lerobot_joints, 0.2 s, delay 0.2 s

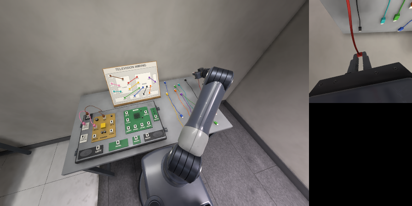R joints 44 65 47 64 40 80, 690 -429 164, 84 0 -55, -14 97 -21, 15. Torso joints 502. Base. Head -15 51. Camera 15 132 723, 61 -16 -78, -26 -97 0
{"j1.pos": 44.1, "j2.pos": 64.6, "j3.pos": 47.3, "j4.pos": 64.1, "j5.pos": 40.5, "j6.pos": 79.9, "grip.pos": 13, "t1.pos": 502.3, "forward.pos": 0.0, "left.pos": 0.0, "turn_left.pos": 0.0, "pan.pos": -15.0, "tilt.pos": 50.9}

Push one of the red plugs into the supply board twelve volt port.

{"j1.pos": 43.2, "j2.pos": 47.8, "j3.pos": 73.0, "j4.pos": 60.0, "j5.pos": 41.0, "j6.pos": 56.4, "grip.pos": 0, "t1.pos": 502.3, "forward.pos": 0.0, "left.pos": 0.0, "turn_left.pos": 0.0, "pan.pos": -14.9, "tilt.pos": 50.9}
